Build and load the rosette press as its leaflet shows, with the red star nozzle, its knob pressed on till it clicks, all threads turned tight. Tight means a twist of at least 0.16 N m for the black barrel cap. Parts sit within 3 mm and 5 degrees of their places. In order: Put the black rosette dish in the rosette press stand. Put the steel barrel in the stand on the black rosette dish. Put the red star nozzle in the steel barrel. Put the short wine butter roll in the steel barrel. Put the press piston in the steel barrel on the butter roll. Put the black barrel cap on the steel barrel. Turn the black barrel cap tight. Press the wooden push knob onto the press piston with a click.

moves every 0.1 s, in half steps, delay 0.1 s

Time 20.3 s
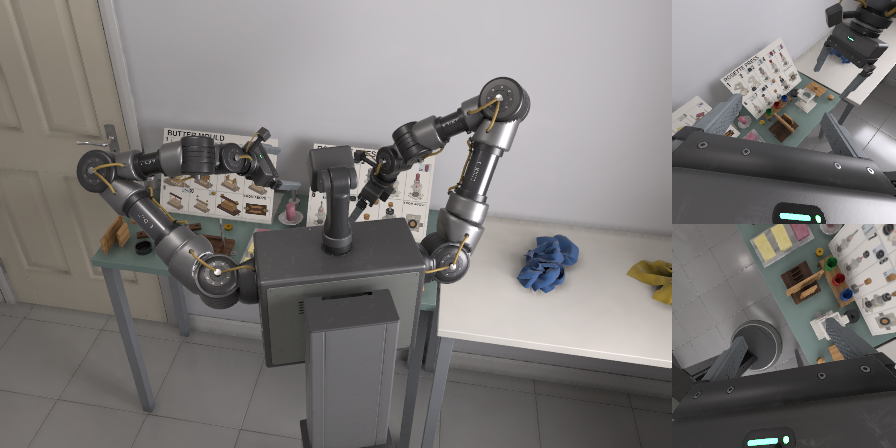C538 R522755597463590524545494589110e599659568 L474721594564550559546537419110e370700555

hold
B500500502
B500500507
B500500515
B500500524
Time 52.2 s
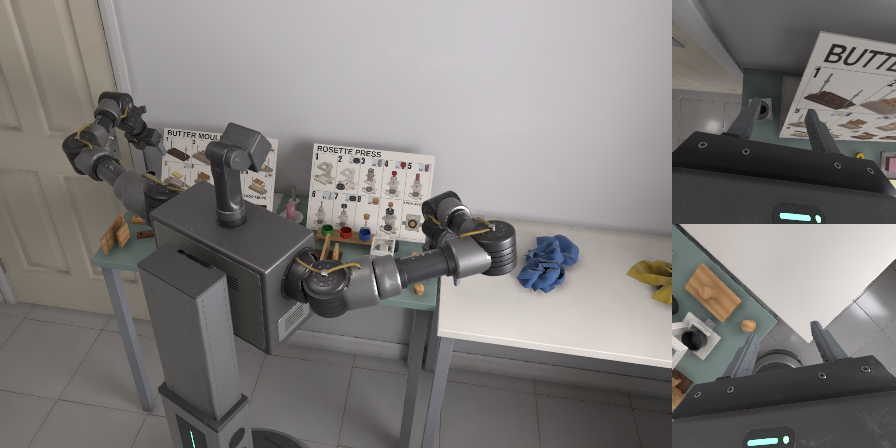C538 R587806584522595522570500429072e593722516 L340794729513588546597499476062e325738639

L456544512494484504500
L480536508
L495524502
hold
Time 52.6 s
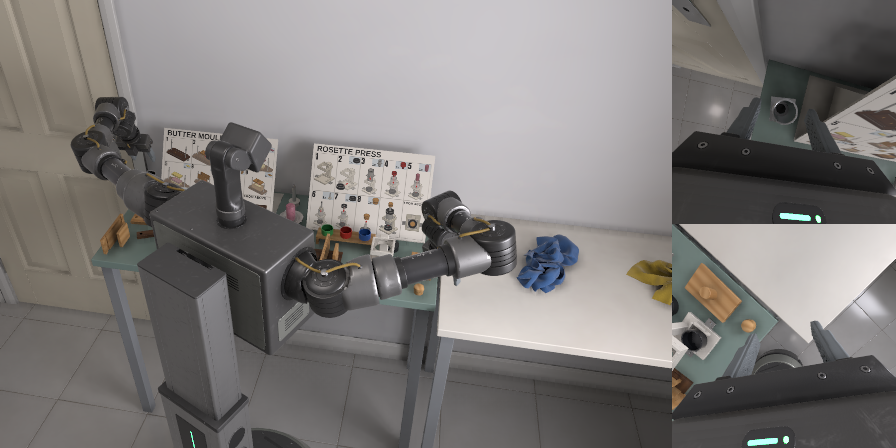C538 R587806584522595522570500429072e593722516 L332802731507590543599499486062e328739641

hold
hold
hold
L504512500500498500497
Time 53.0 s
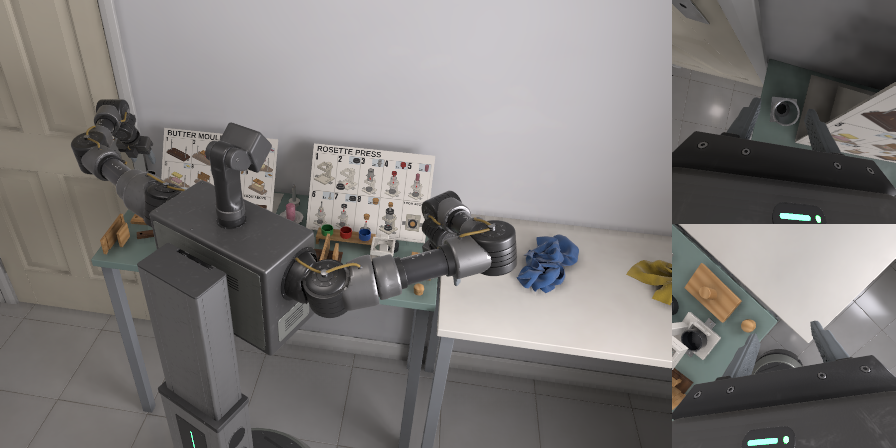C538 R587806583522595522570500429072e593722516 L332803731507590543599500486062e328739641

L508526497
L513546496502496501500
L514558494502496501500
L512560495
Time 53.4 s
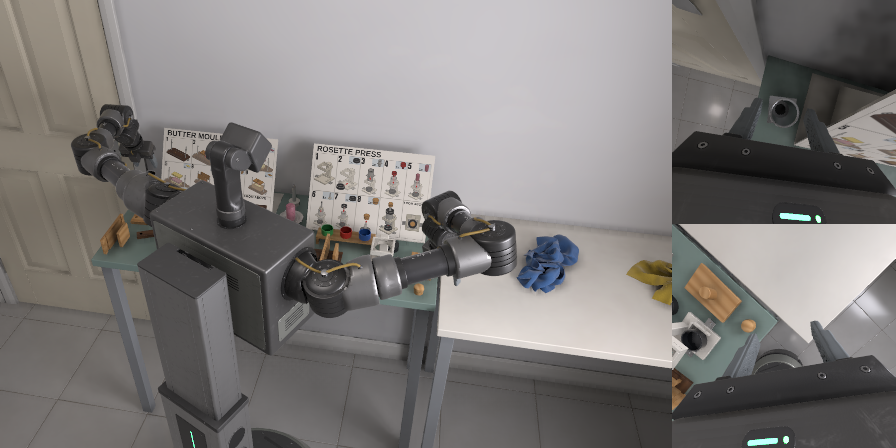C538 R587806583522595522570500429072e593722516 L334809731505590544599500487059e327740640

L504552497500498500500
L500540500
L498532499
L501518498
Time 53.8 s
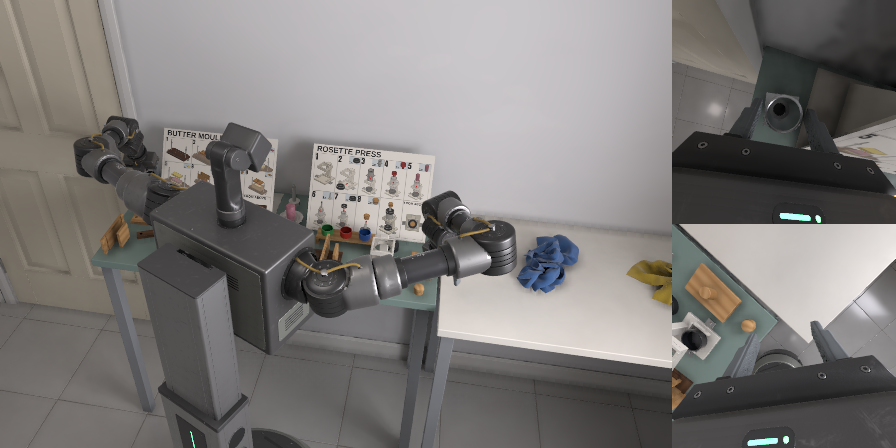C538 R587806584522595522570500429072e593722516 L335819730505590544599500489059e327743640

hold
hold
L500498500
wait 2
L500500500500500500460
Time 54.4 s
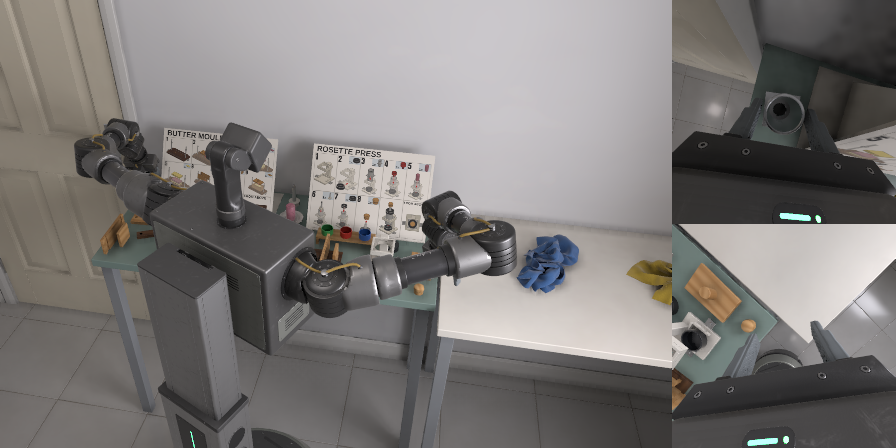C538 R587806584522595522570500429072e593722516 L335820730505590544599500489059e327743640

L500500500500500500460
L500500500500500500460
L500500500500500500490
L500500500500500500490
L500500500500500500490
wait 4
L500484500
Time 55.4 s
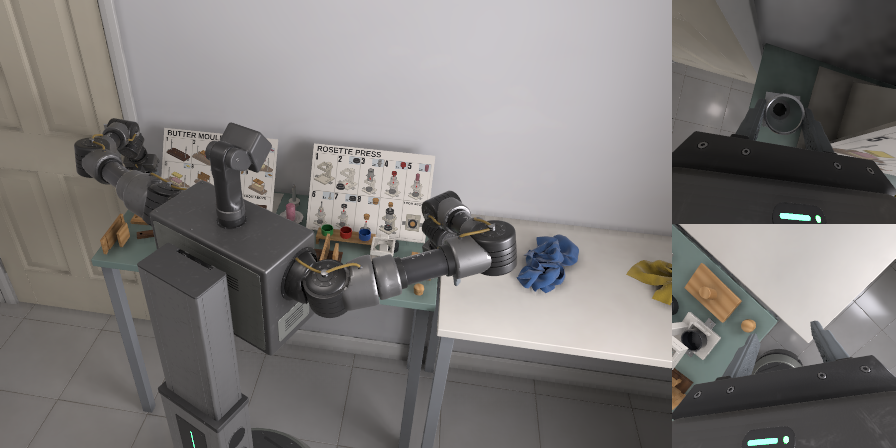C538 R587806583522595522570500429072e593722516 L335820730505590544599500489049e327743640

L501468498
L496444489500502500500
L491430473500504500500
L481430444500510500500
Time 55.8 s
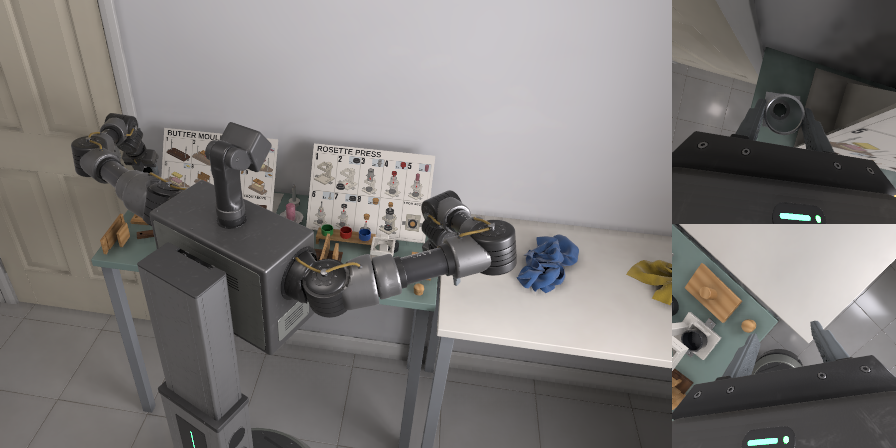C538 R587806584522595521570499429072e593722516 L335814729505590543599501488049e326742639

R499498497 L477436417500516500500
L479444398500520500500
L496448395500520500500
L536460411498520499500e459474430
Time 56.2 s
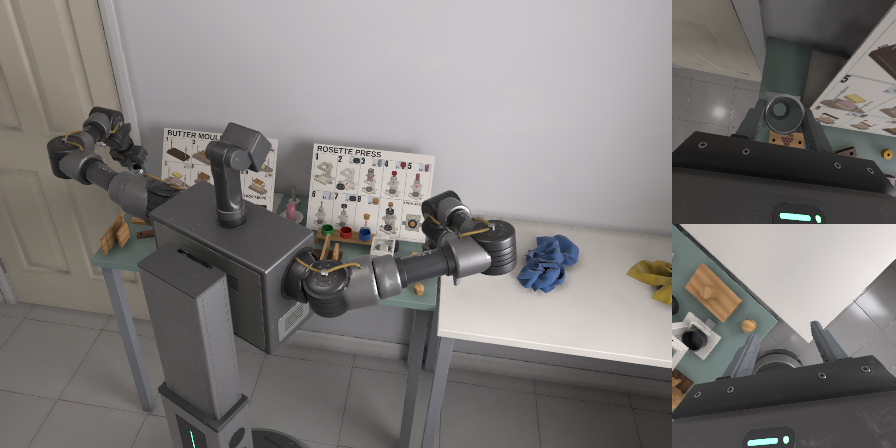C538 R586806583522595522570499429072e593722516 L331801711509590543597501477049e313732622

L574470428498522499500e475492456
L606484453498524499500
L621492469498526499500
L626498476499526497500
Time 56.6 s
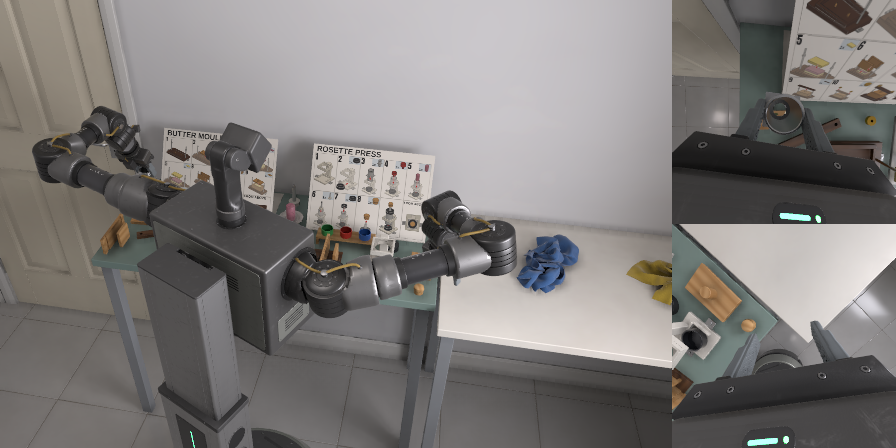C538 R586806583522595522570500429072e593722516 L349797701516590541593501462049e311731618

L626498476501526498500
L626498476500526500500
L626496476500524500500
L625496478500524500500
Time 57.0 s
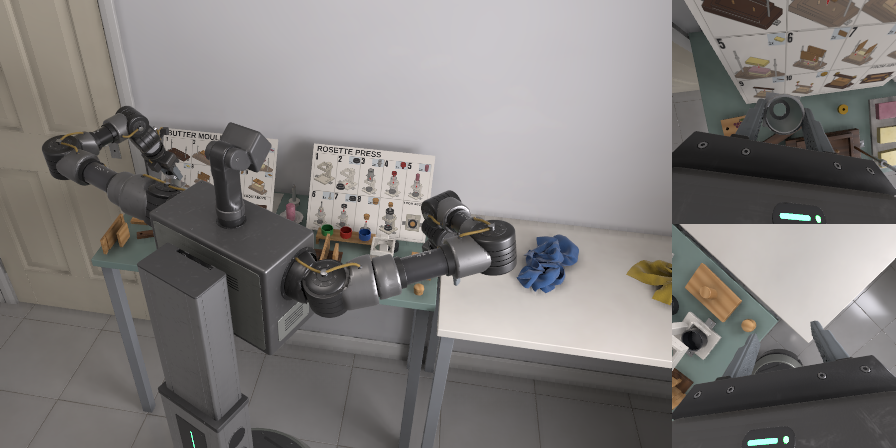C538 R586806583522595522570499429072e593722516 L370797697522590538586501449049e314733624

L625496478500524500500
L625496478498526499500
R500500500 L626496476499526497500
L626496476501526498500
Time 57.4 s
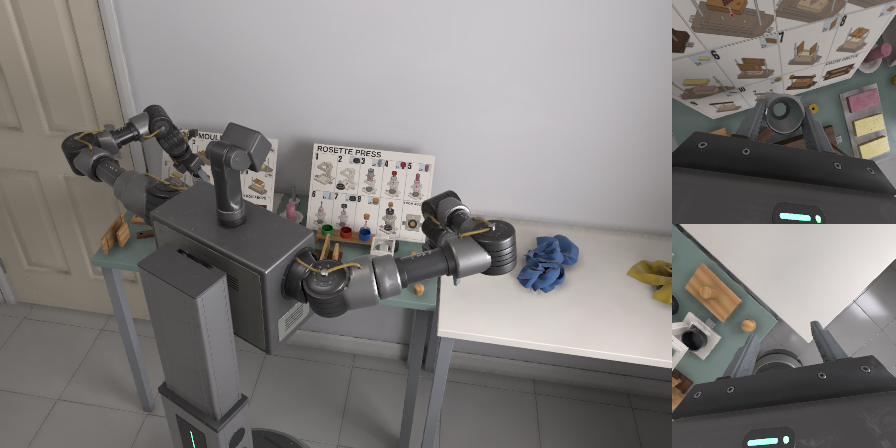C538 R586806584522595522570499429072e593722516 L397796693528590533575500434049e326739639

Re500500500 L626498476500524500500e574516566
L623498477500524500500e581510565
L626496476500526500500e585494563
Re500500500 L625496473500526500500e588482557
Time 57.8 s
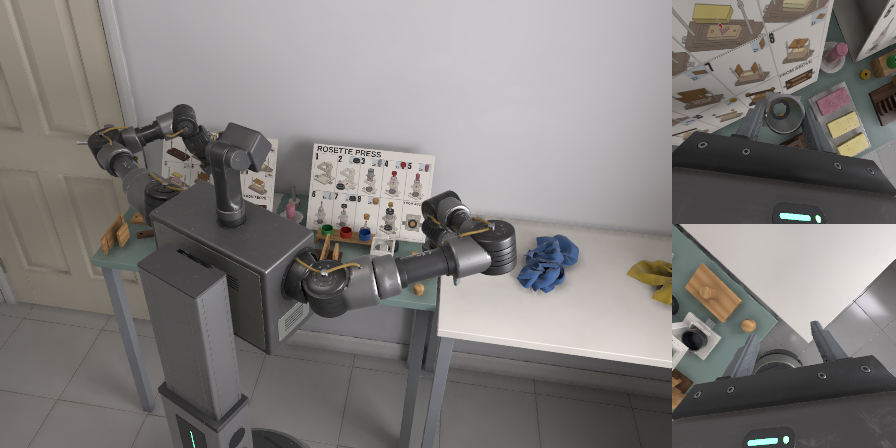C538 R586806584522595522570499429072e593722516 L418796689533590529565500424049e337741649

Re500502500 L624494475501524498500e589468551
L622494471501524498500e589472545
L621494469501524498500e597468539
L619494463500524500500e600474537
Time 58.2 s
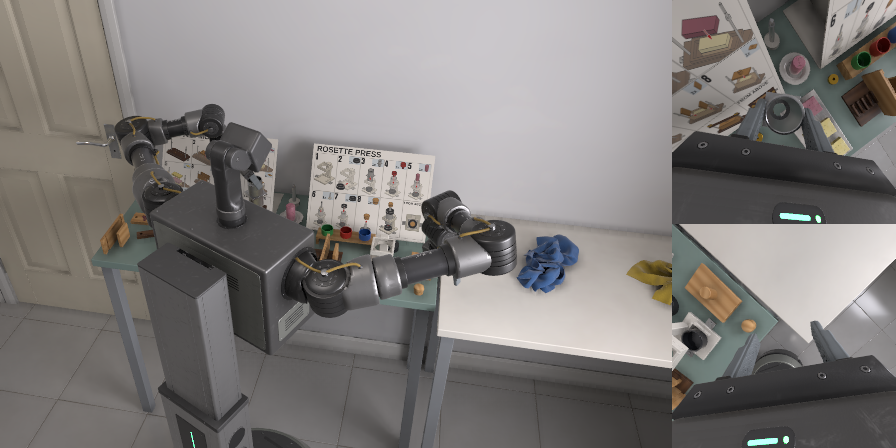C538 R586806584522595522570499429072e593722516 L442795685538590523552500414049e354736660

L618492461500524500500e603480531
L618492456500526500500e606486526
L614494452500526500500
L614490447501524498500
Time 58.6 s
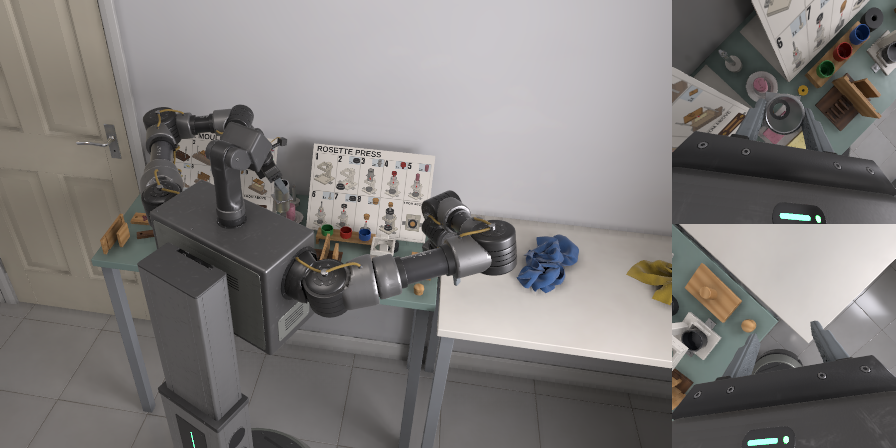C538 R587806584522595521570499429072e593722516 L465795678540590516537500407049e374732666

L614488443501526498500
L612490437500526500500
L609490434500526500500
L606488430500526500500
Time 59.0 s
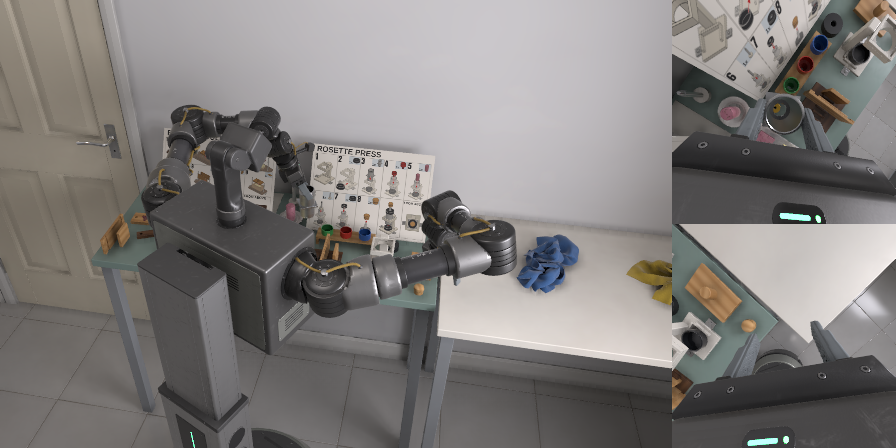C538 R586806584522595522570499429072e593722516 L489793665543590508518500402049e400731668

L603488428499526497500e602486484
L600486425499526497500
L597486423501526498500
L598486419500526500500
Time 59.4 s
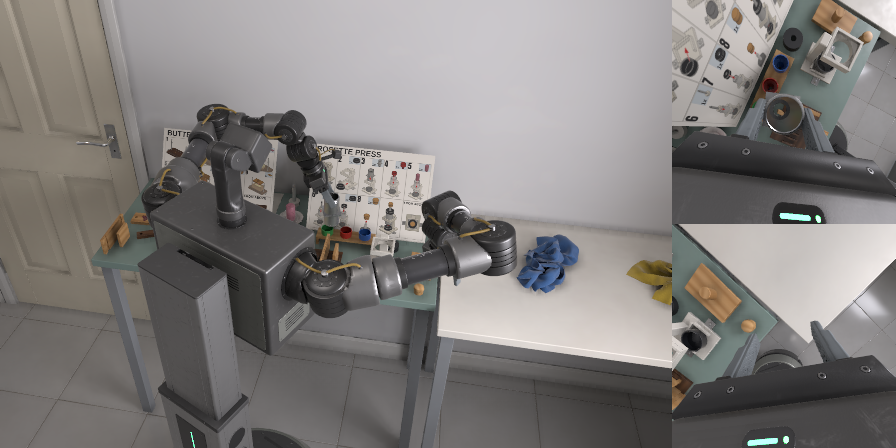C538 R586806584522595522570499429072e593722516 L509791652544590501501500400049e420729665

L596488420500526500500
L597488421500526500500
L595486422501526498500
L587488429501524498500
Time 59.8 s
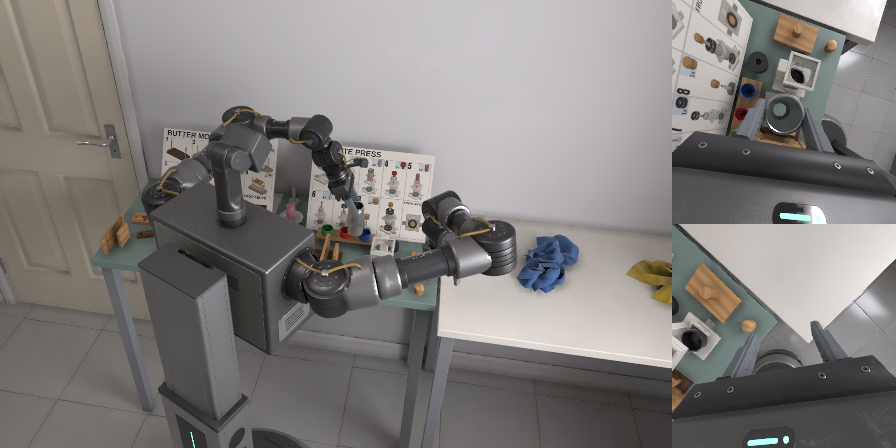C538 R587806584522595522570499429072e593722516 L525789639543590494486500401049e434727659

L573492438501520498500
L550504458500512500500
L527514478500506500500
L508514493
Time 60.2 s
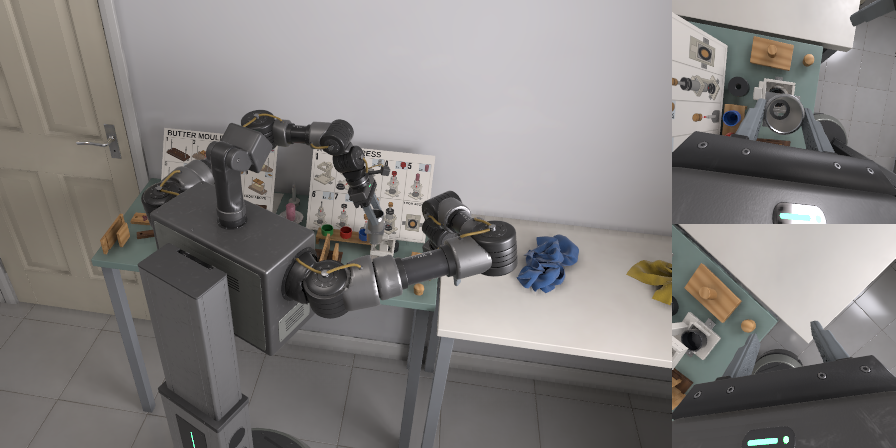C538 R587806583522595522570500429072e593722516 L539789628542590489474500403049e450726650

L500506500
hold
hold
hold
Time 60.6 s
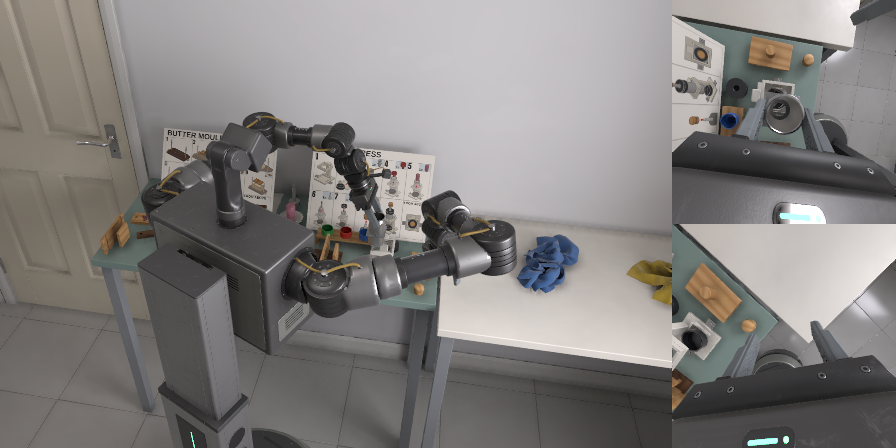C538 R586806584522595522570500429072e593722516 L539790628542590489474500403049e451727650

hold
hold
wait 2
L498498499500500496500
L499500502497500492500
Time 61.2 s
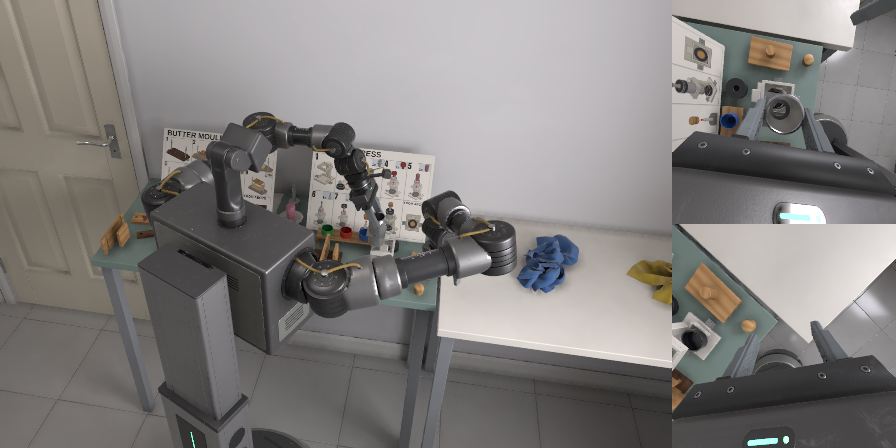C538 R587806584522595522570500429072e593722516 L539790628542590489474500403049e450727650

L500502504495500484500
L499502506493500479500
L498504508492498471500
L500502509491498469500
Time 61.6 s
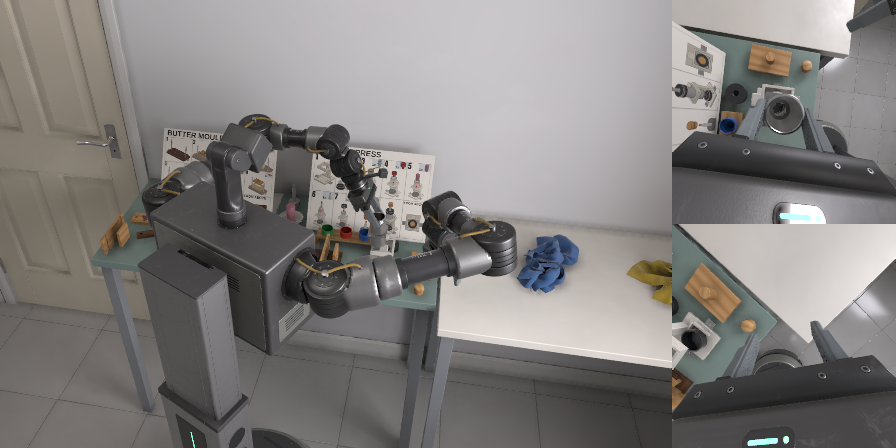C538 R587806583522595522570500429072e593722516 L539791629550585487474500403049e445731654

L499504506492498471500
L500504504492500476500
L499510502496500485500
L499518502
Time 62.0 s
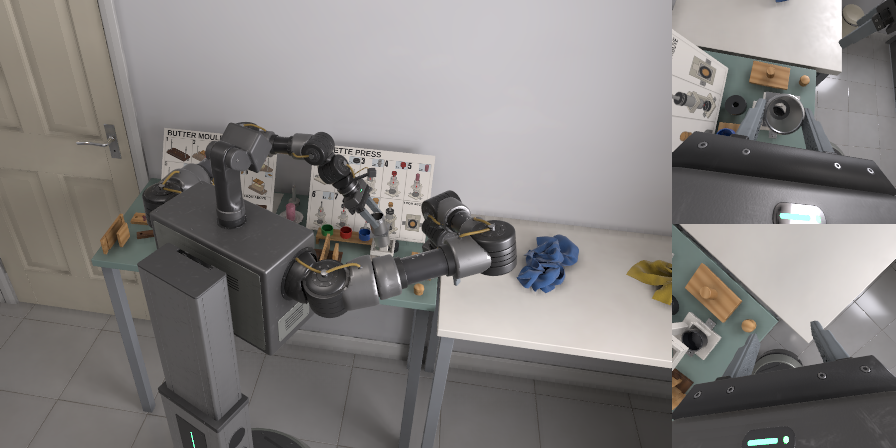C538 R586806584522595522570500429072e593722516 L539792630566573483475500403049e434743660

L499522502
L500520500
L497512501
L496506500
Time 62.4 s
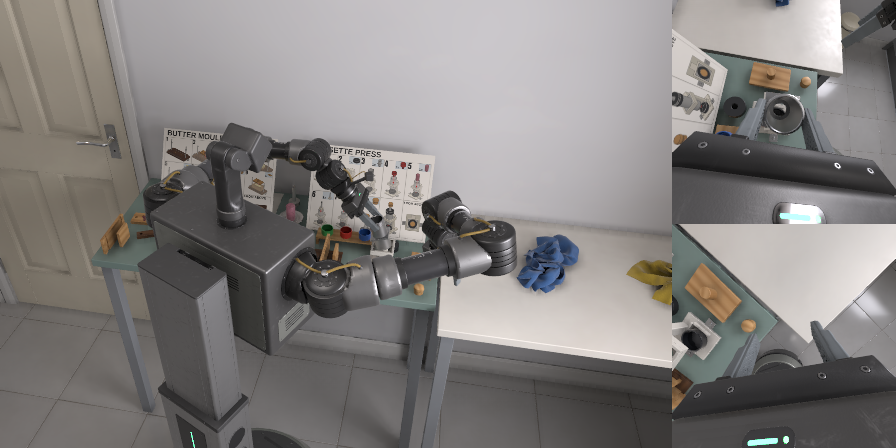C538 R587806584522595522570500429072e593722516 L539796630567572483475501403049e433745660

L496502500500500504500
L501500498502500510500
L511500496505502521500
L516502495508500529500
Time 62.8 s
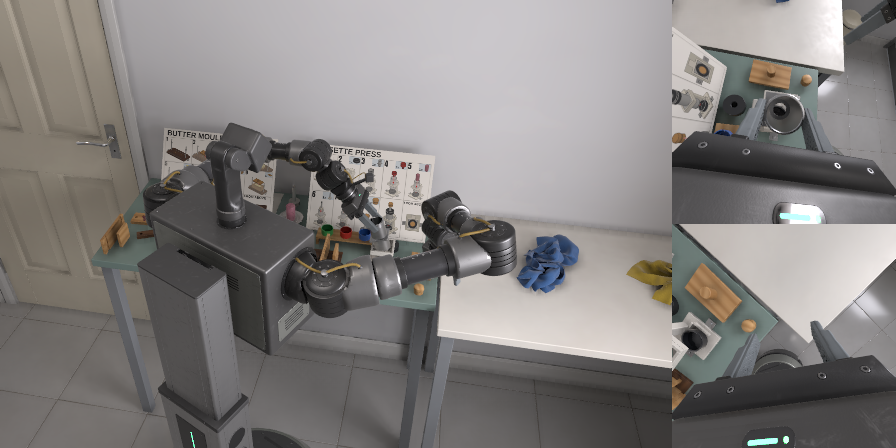C538 R586806584522595522570499429072e593722516 L540797630565574484475500403049e437743659

L521504493509500531500
L519506494509500527500
L518506496506500523500
L513506496506500519500
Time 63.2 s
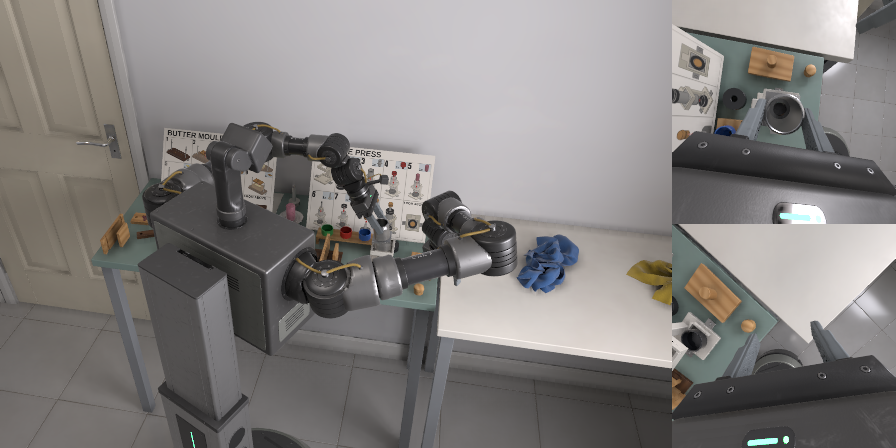C538 R587806583522595522570500429072e593722516 L543798629549586487475500403049e451734650

hold
L504500497503500504500
hold
hold
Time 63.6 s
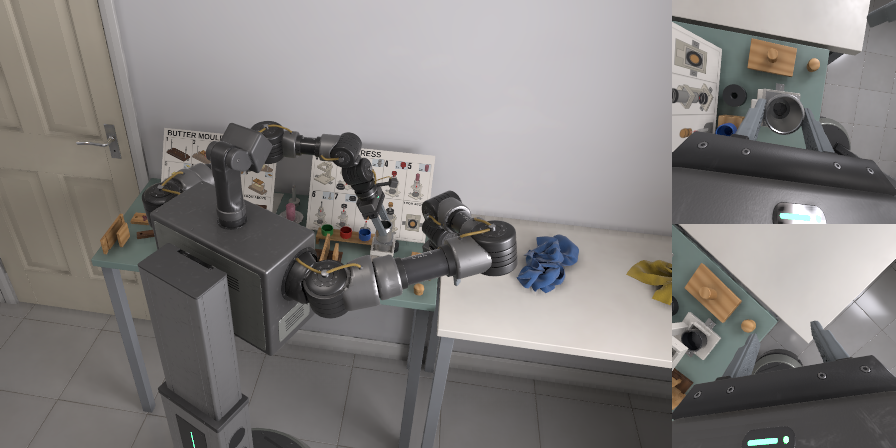C538 R587806584522595522570500429072e593722516 L545799629543590489475500403049e455732647

L500508500496500498500
L500518500495498497500
L500524500493498496500
L500522500493498496500
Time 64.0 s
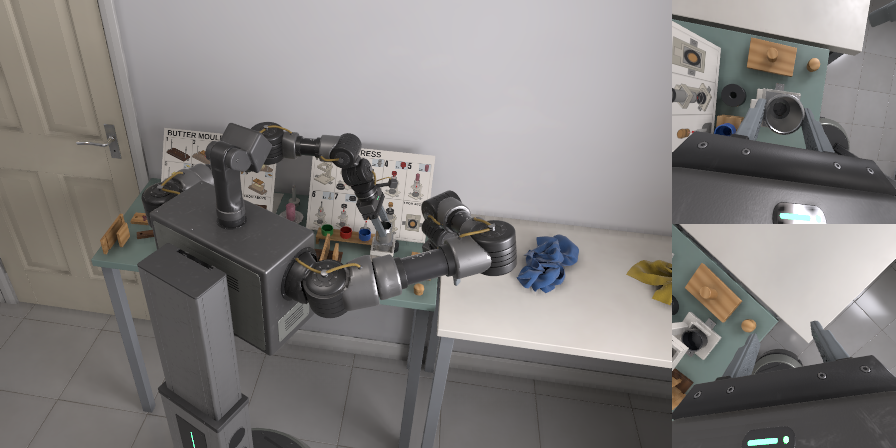C538 R586806584522595522570500429072e593722516 L545801629543589488476499403049e454735648

L501518498
L501512498496500498500
L501506498
L498504499499502497500
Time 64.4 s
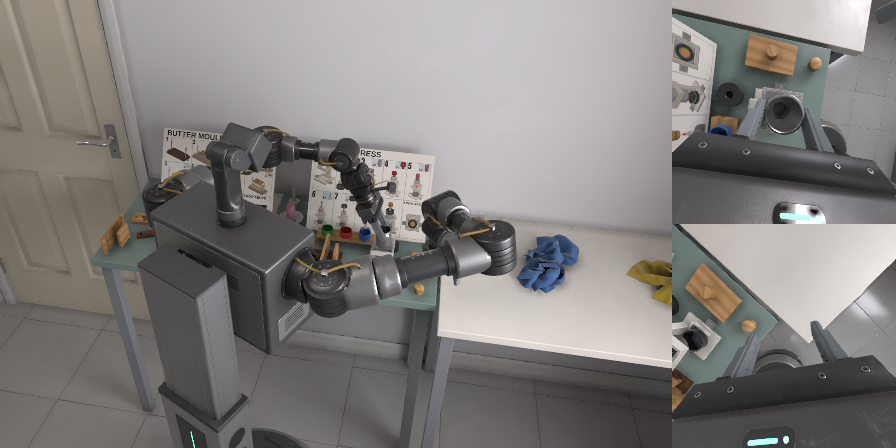C538 R586806584522595522570500429072e593722516 L545804629544588486476496403049e454738648

L498504499501502498500
L497504501502502501500
L500502500504502504500
L501502498506500505500
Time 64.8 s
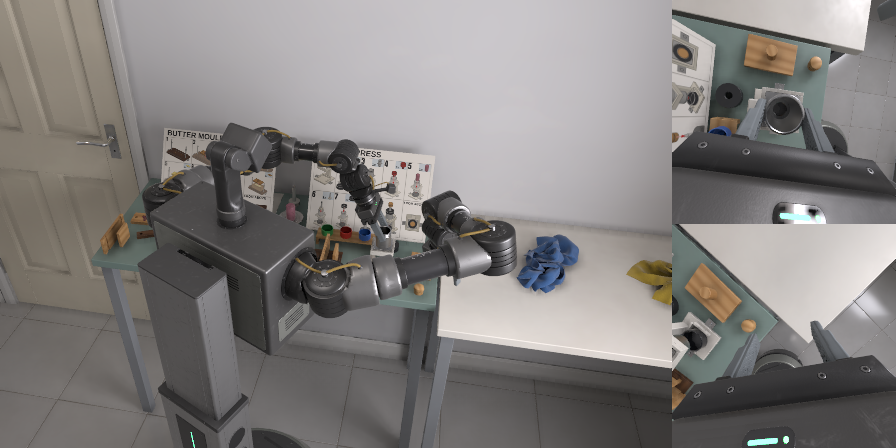C538 R587806584522595522570500429072e593722516 L545805629544589486475497403049e454738648

L502504496507500504500
L501506498
L500502500502500501500
L498500499
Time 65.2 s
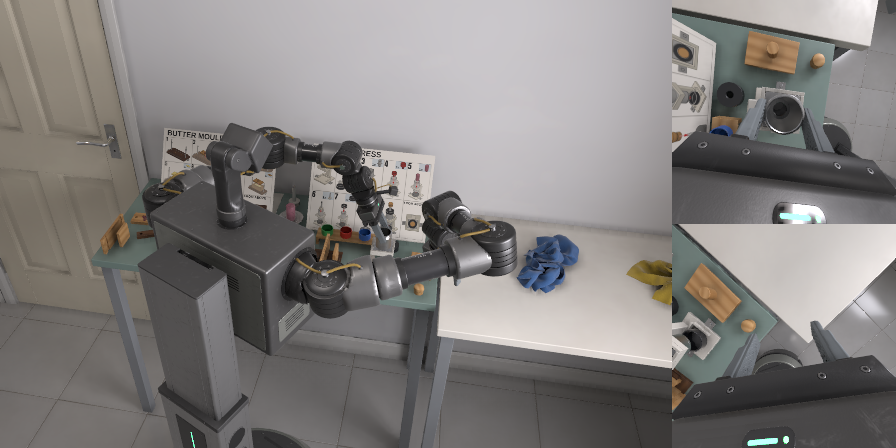C538 R587806583522595522570500429072e593722516 L545806629542590489475500403049e456737646

hold
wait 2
L500500500500500500511
hold
hold
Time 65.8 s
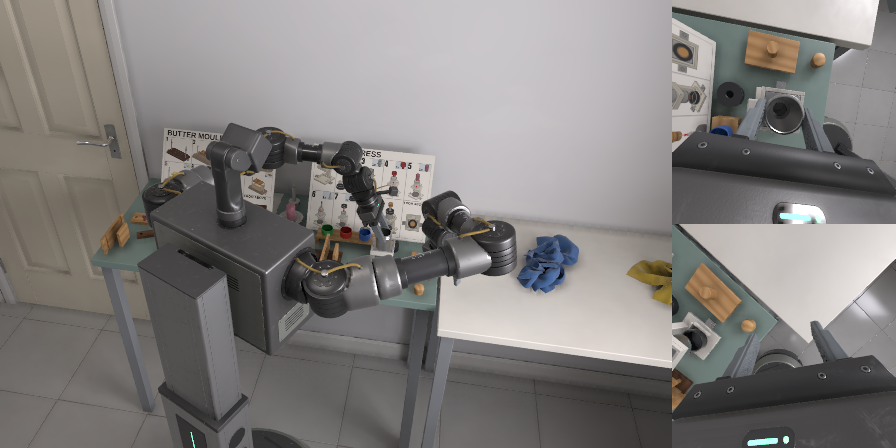C538 R586806584522595522570500429072e593722516 L545806629542590489475500403053e456737646

hold
hold
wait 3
L498488499
L497474501
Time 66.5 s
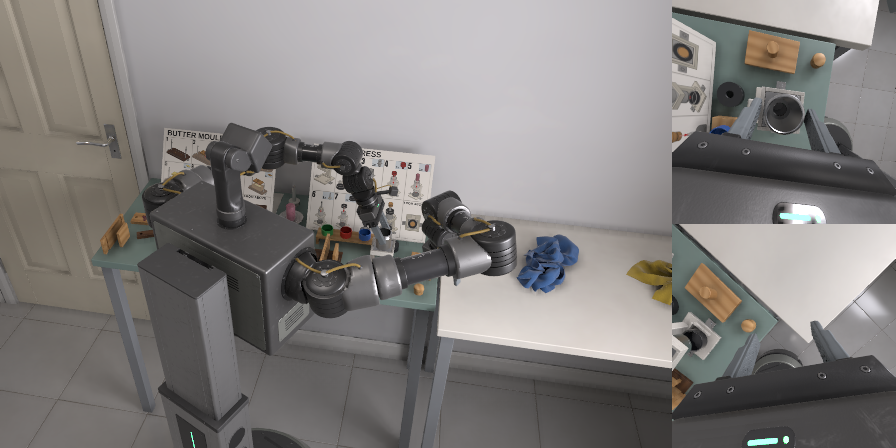C538 R587806584522595522570500429072e593722516 L545806629542590489475500403060e456737646

L496454507500498500500
L492444516500494500500
L482446531501484503500
L470458547501476503500
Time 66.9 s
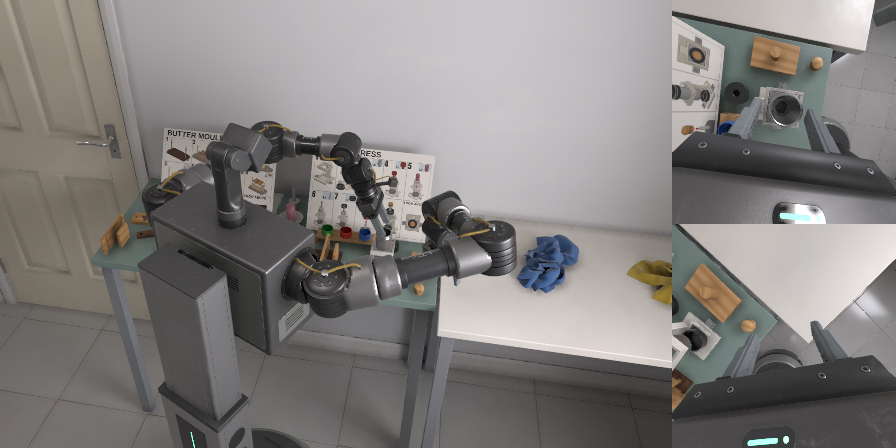C538 R587806583522595522570500429072e593722516 L543797632542590491479500402060e454731647

L456478561499470502500
L448496568500468500500
L439510577500464500500
L437518578499462502500
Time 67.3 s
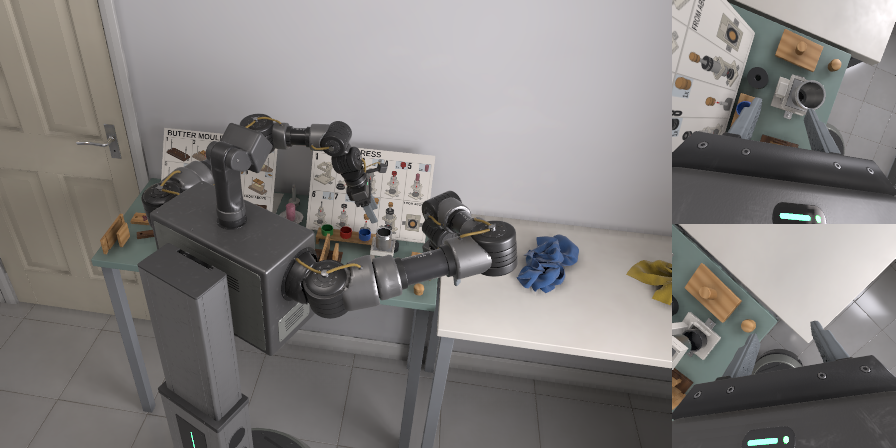C538 R587806584522595522570500429072e593722516 L536794642542591499497500400060e448729652

L435528577499462502500
L440538571499462502500
L446550563501462503500
L453556555501462503500
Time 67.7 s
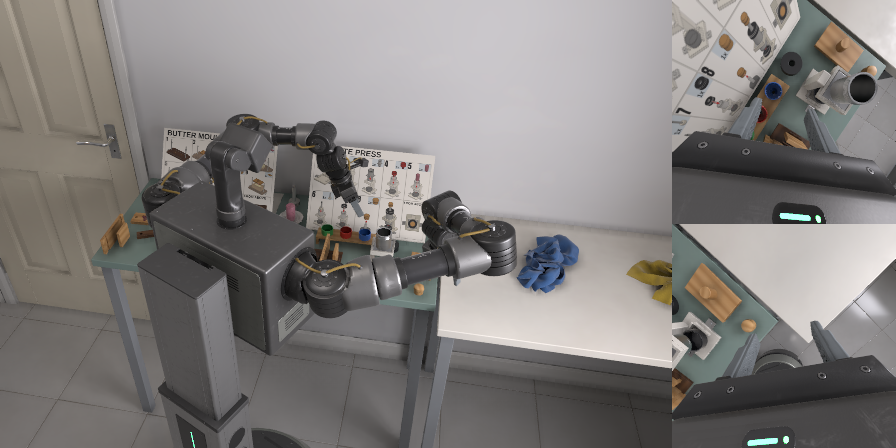C538 R586806584522595522570500429072e593722516 L522801658540591510526500403060e435735660

L463560542499468502500
L471560535500474500500
L483552521
L491538509502494501500
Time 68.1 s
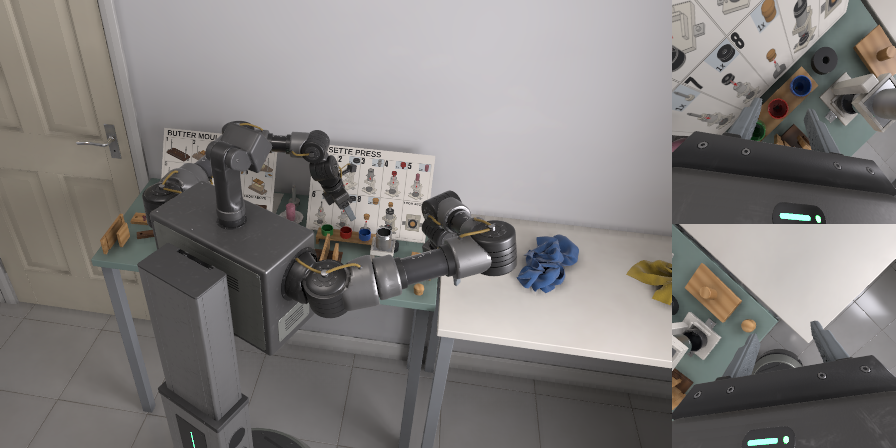C538 R587806584522595522570500429072e593722516 L516813665537591517542500409060e431742661

L497520501
hold
hold
hold
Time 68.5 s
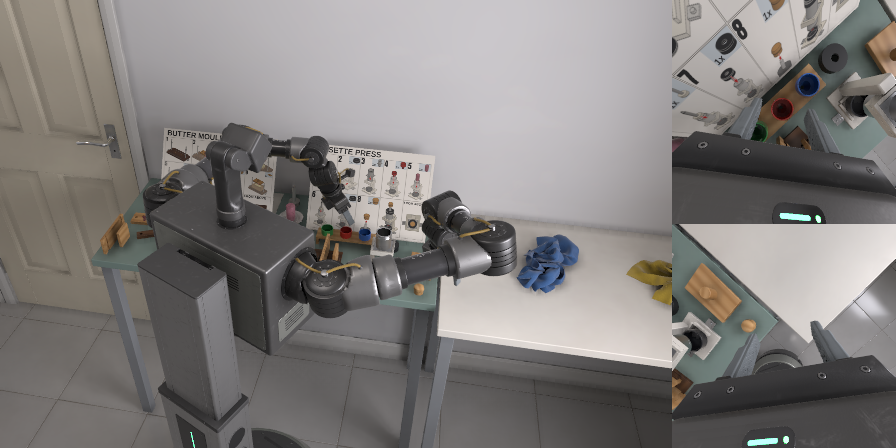C538 R587806583522595522570500429072e593722516 L516815665537591518543501410060e431743661

hold
L500514500500500500493
L501532498
L502554496498500499500
L504564497
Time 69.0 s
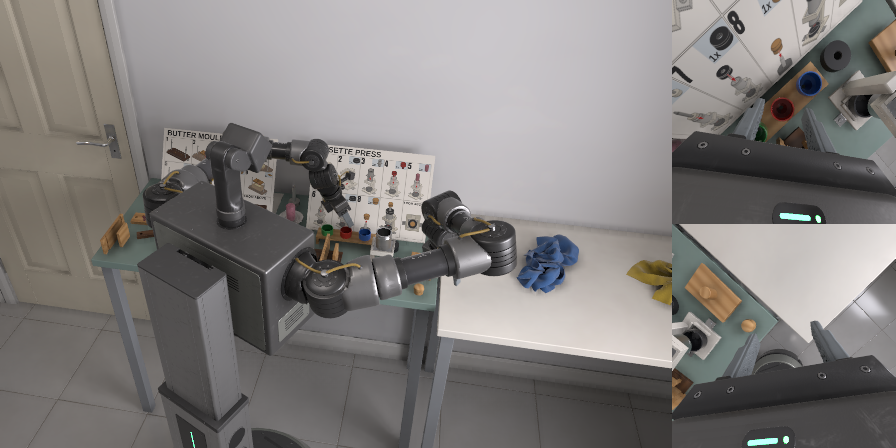C538 R587806583522595522570500429072e593722516 L516820665537591518543500410053e431747661

L501560498
L500542500
L500522500
hold
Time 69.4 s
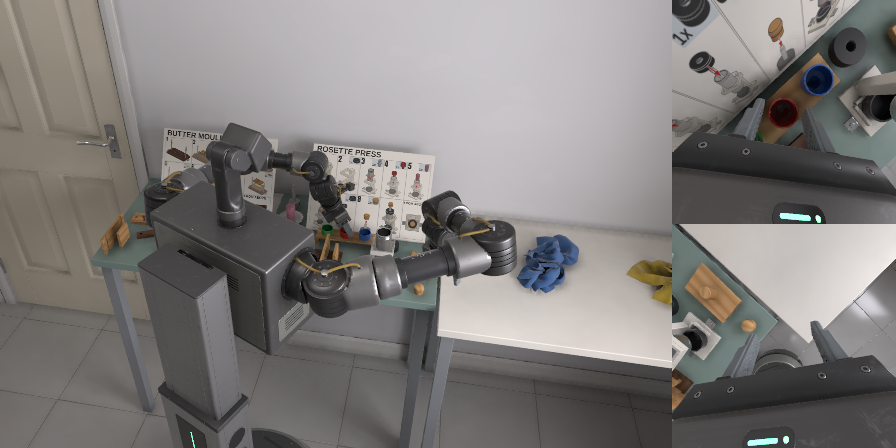C538 R587806584522595522570500429072e593722516 L516829665537591517543500410053e431753660

hold
hold
L500500500500500500460
L500500500500500500460
L500500500500500500460
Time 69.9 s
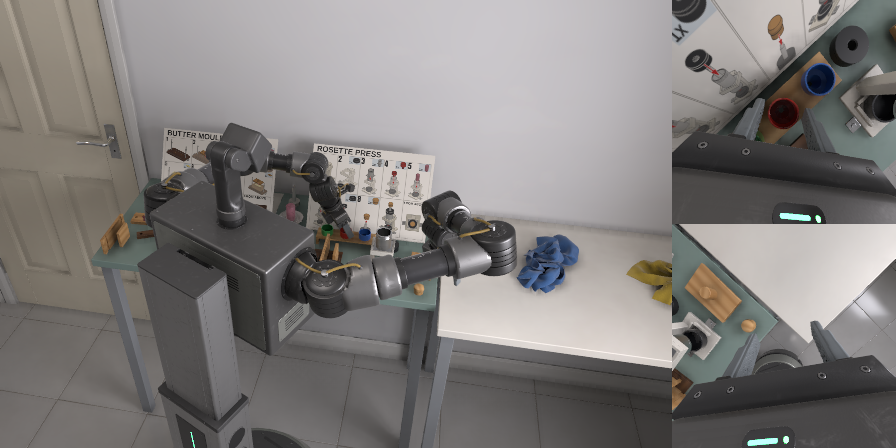C538 R587806584522595522570500429072e593722516 L516830665537591517543500410046e432753660

L498500499500500500460
hold
hold
L500500500
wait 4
L500486500
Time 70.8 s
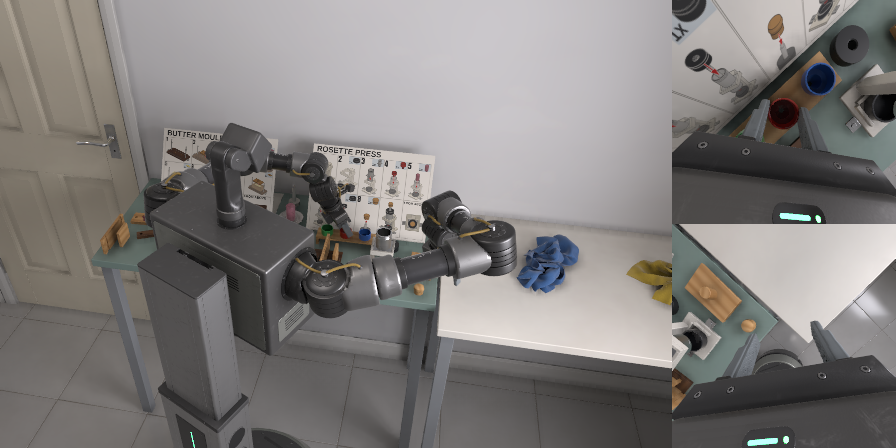C538 R587806584522595522570500429072e593722516 L516830664537591517543500410040e431753660

L501470498e501476503
L504444496500502500500e503460504
L508426488500504500500e508450502
L520412474500512500500e517444497
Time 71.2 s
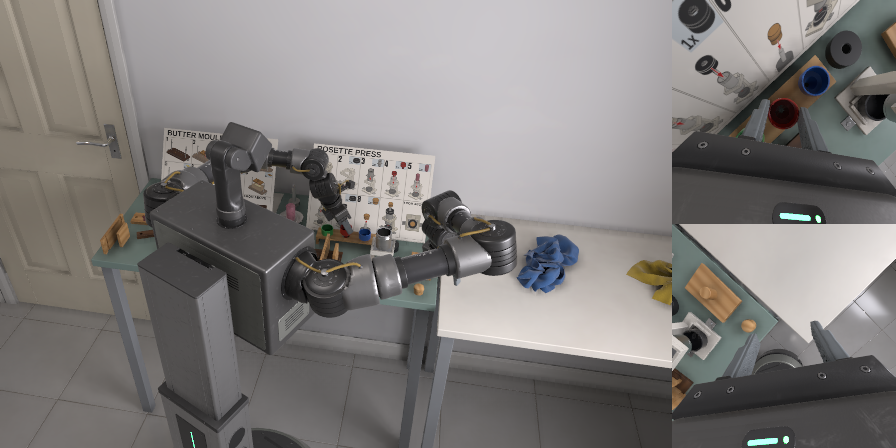C538 R587806584522595522570500429072e593721516 L517823664537591517542500409040e432747661

Re500502500 L530406459500518500500e526440493
L540408446500522500500
L546414438500520500500
L553420430500520500500
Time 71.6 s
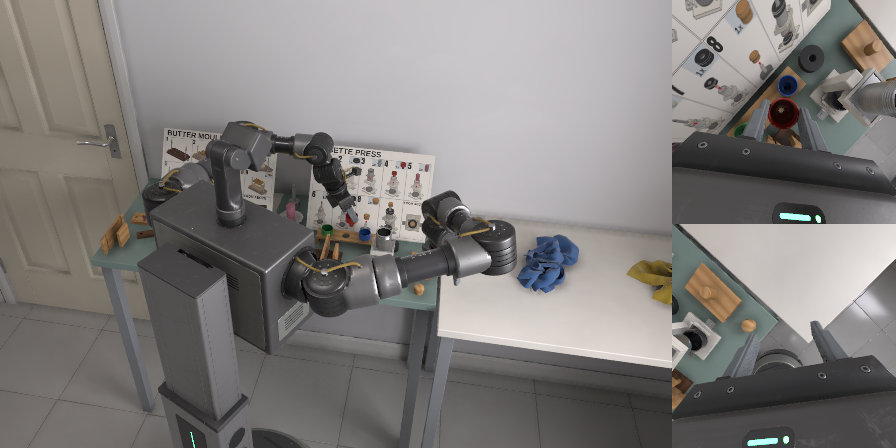C538 R586806584522595522570499429072e593722516 L522808658539591513533500406040e436738659

L555428425499520502500
L558436424500520500500
L560442425500520500500e558438451
L557456430500518500500e551444452
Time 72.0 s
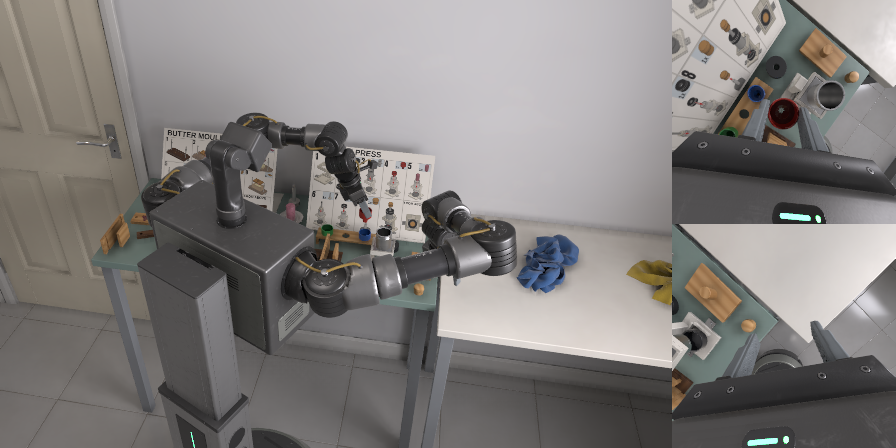C538 R587806584522595522570500429072e593722516 L532793644540591508520500402040e446729653

L550472440500516500500e546468456
L534496459e529496474
L518512478500506500500
L505514494
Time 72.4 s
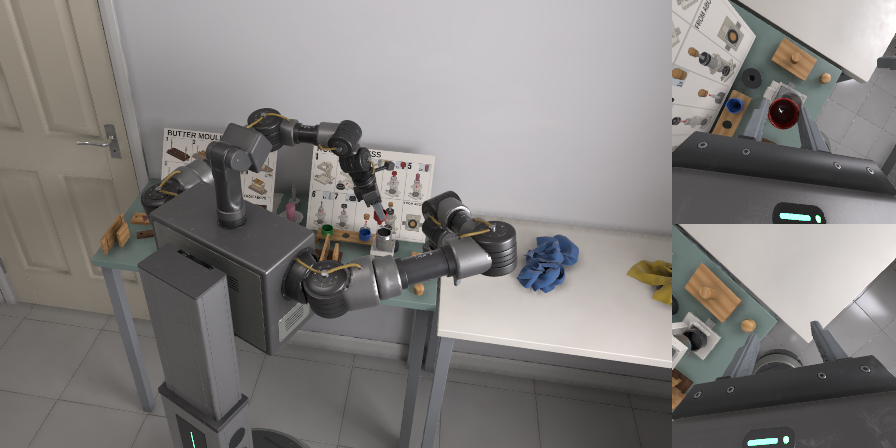C538 R587806583522595522570500429072e593722516 L543788632541591504510500400040e456722644

L500508500
hold
hold
hold
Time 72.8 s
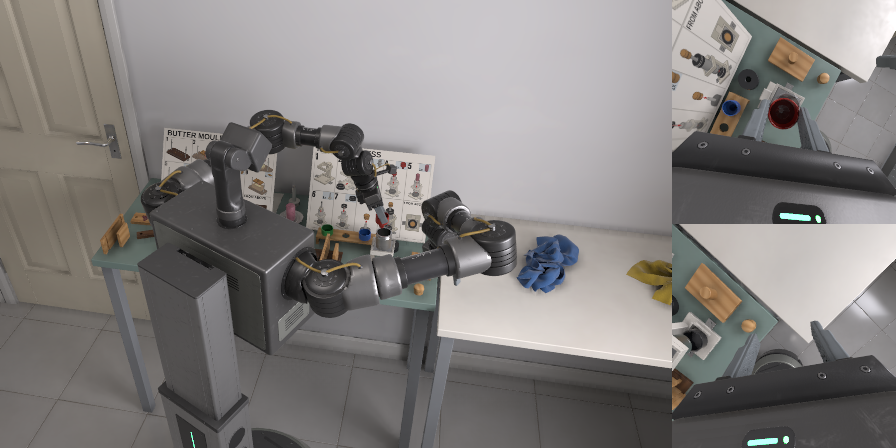C538 R586806584522595522570500429072e593722516 L543789632540591503509500400040e456723644

hold
hold
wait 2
L505504494
L511512487
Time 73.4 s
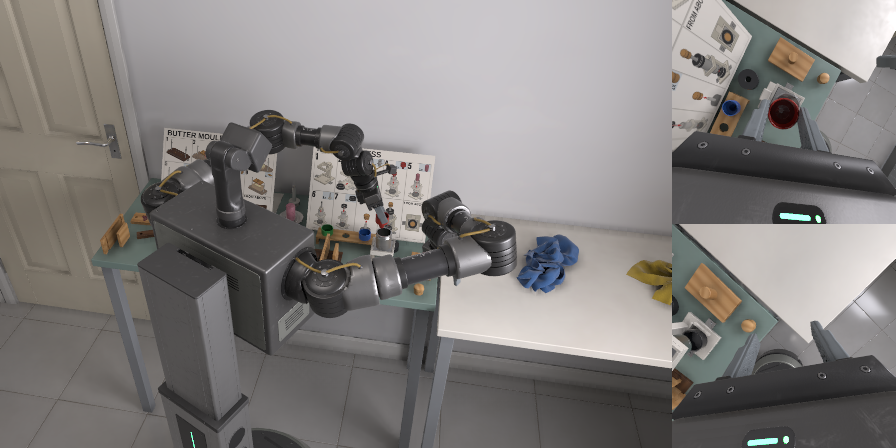C538 R587806584522595522570500429072e593722516 L543789632540591503509500400040e456723644

L512524486
L509534491
L504538496499500497500
L501536498
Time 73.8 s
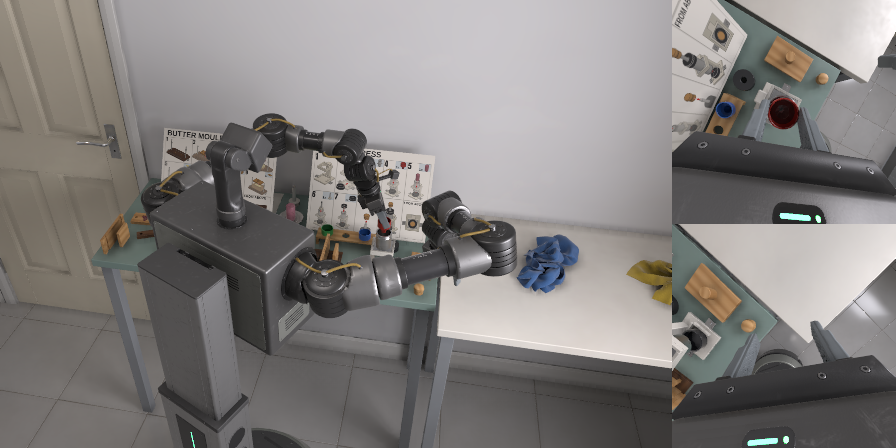C538 R587806583522595522570500429072e593722516 L545794629540591503509500400040e459726643

L497530501
L499520502
L500512500
hold
